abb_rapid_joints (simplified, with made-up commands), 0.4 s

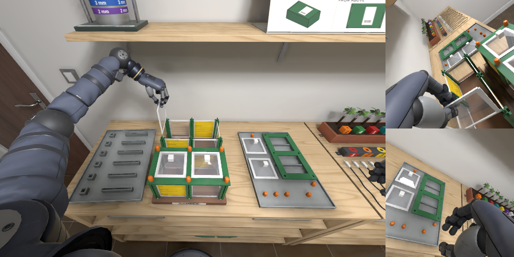R joints 68 96 -55 131 77 -69 39, 421 -371 350, 1 0 -100, 100 1 1, 18, tips 15 30 125, 24 63 125, 6 64 125, -10 40 66, -21 39 60. L joints 73 53 -52 68 107 -87 -58, 593 331 328, 1 -8 -100, -31 95 -8, 0, tips 15 -42 124, 24 -52 126, 6 -53 124, -10 -42 56, -22 -42 51. Torso joints 838. Base. Head 18 44. Camera 129 25 693, 68 22 -70, 31 -95 0
T_ROB_R: MoveAbsJ [67.8,95.7,-54.7,131.4,77.4,-68.7,39.5], v10, fine, tool0;
T_ROB_R: g_MoveTo 17.9;
T_ROB_R: Set_thumb [14.8,30.3,124.7];
T_ROB_R: Set_index [23.8,63.0,125.2];
T_ROB_R: Set_middle [5.9,63.5,125.3];
T_ROB_R: Set_ring [-9.8,40.0,66.0];
T_ROB_R: Set_little [-21.5,38.7,59.9];
T_ROB_L: MoveAbsJ [72.6,52.8,-52.2,68.3,107.3,-87.1,-57.7], v10, fine, tool0;
T_ROB_L: g_MoveTo 0.0;
T_ROB_L: Set_thumb [15.2,-41.6,123.9];
T_ROB_L: Set_index [24.1,-52.3,125.7];
T_ROB_L: Set_middle [6.5,-53.0,124.4];
T_ROB_L: Set_ring [-10.1,-42.4,56.2];
T_ROB_L: Set_little [-21.9,-41.8,51.3];
Set_torso [838.2];
Set_base [0.0,0.0,0.0];
Set_head [18.1,44.1];

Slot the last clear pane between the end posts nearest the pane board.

T_ROB_R: g_MoveTo 18.1;
T_ROB_R: Set_middle [5.9,63.6,125.3];
T_ROB_R: Set_ring [-9.8,40.0,65.9];
T_ROB_R: Set_little [-21.3,38.7,59.9];
T_ROB_L: MoveAbsJ [69.3,52.9,-52.1,68.5,107.0,-84.7,-59.0], v80, fine, tool0;
T_ROB_L: Set_thumb [23.3,-87.8,91.6];
T_ROB_L: Set_index [16.3,-27.0,111.5];
T_ROB_L: Set_middle [4.0,-32.1,110.6];
T_ROB_L: Set_ring [-10.6,-41.9,56.6];
T_ROB_L: Set_little [-21.2,-40.9,52.1];
Set_head [18.0,44.1];
